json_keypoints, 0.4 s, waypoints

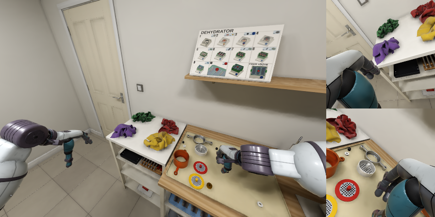R 565 -191 150, 4 -1 -100, 100 5 4, 28, tips 22 34 153, 34 83 155, 9 82 154. L 418 551 212, 0 1 -100, -98 -18 0, 119, tips 21 14 152, 30 -130 154, 6 -130 154. Base. Camera 134 22 684, 86 22 -47, 25 -97 0
{"right": {"points": [560.2, -189.9, 270.3, 540.8, -191.8, 149.5, 588.8, -189.6, 151.3], "thumb": [21.7, 33.8, 152.8], "index": [33.9, 82.7, 154.6], "middle": [9.0, 82.0, 154.2]}, "left": {"points": [418.2, 550.5, 332.0, 349.7, 539.0, 211.9, 486.6, 563.5, 212.0], "thumb": [21.4, 13.5, 151.9], "index": [29.9, -129.6, 153.6], "middle": [5.8, -130.1, 154.5]}, "base": [0.0, 0.0, 0.000]}

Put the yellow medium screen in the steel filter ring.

{"right": {"points": [533.9, -95.0, 210.2, 513.9, -96.5, 89.4, 561.8, -92.4, 91.0], "thumb": [21.6, 33.8, 152.7], "index": [33.6, 83.0, 154.6], "middle": [9.0, 81.9, 154.3]}, "left": {"points": [418.1, 550.9, 331.5, 349.8, 539.1, 211.4, 486.6, 563.6, 211.6]}}
